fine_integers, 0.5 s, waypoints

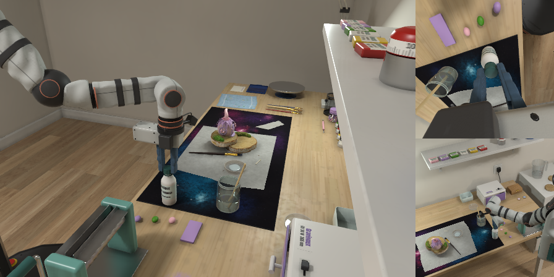R 458 -351 122, 0 0 -100, -70 72 0, 24. Camera 189 -1035 585, 43 78 -45, 88 -47 2
45770,-35120,12153,11779,-29068,42,2449

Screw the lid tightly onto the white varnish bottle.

45743,-35186,12077,11826,-29047,79,4260
